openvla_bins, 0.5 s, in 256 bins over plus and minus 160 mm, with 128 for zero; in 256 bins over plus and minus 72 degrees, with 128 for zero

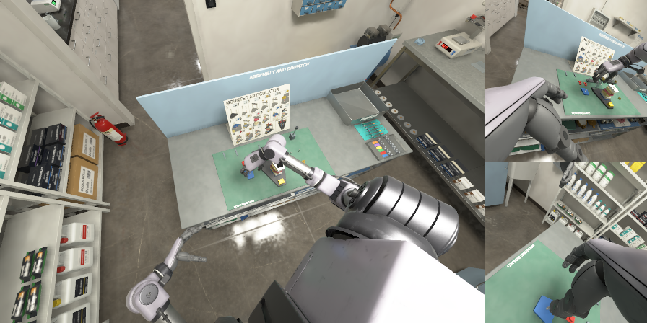R 51 53 851, 0 41 91, -93 33 -15, 61, tips 16 9 124, 24 84 126, 5 84 126, -11 40 66, -27 38 59. L -165 325 641, 82 8 57, 32 76 -57, 96, tips 15 12 123, 26 -105 124, 5 -106 125, -16 -106 122, -40 -102 103. Base. Head -48 66. Camera 962, 0 -41 -91

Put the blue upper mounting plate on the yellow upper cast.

128 128 128 128 128 128 162 128 128 128 128 128 128 128 128 128 128 128 128 128 128 128 128 128 128 128 128 128 255 128 128 128 128 128 128 128 128 128 128 128 128 128 128 128 160 184 128 128 128
